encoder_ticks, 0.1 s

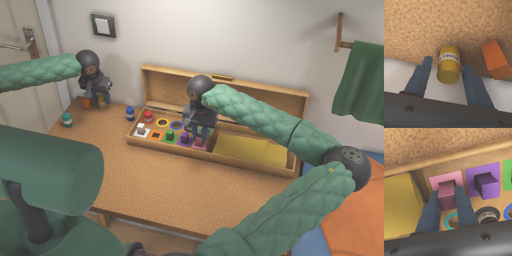R joints 87 37 -89 104 -93 89 -113, 764 -95 859, 0 0 -100, 0 100 0, 21. L joints 90 52 -96 96 78 -73 46, 882 331 843, 26 0 -97, 0 100 0, 44. Torso joints 553. Base. Camera -289 -382 1882, 71 21 -67, 29 -96 0
3041,2473,1030,3233,993,3061,758,21,3074,2640,961,3137,2941,1212,2566,44,553,0,0,2048

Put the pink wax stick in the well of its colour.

3038,2473,1029,3233,989,3058,758,17,3074,2640,961,3137,2941,1212,2566,44,553,0,0,2048
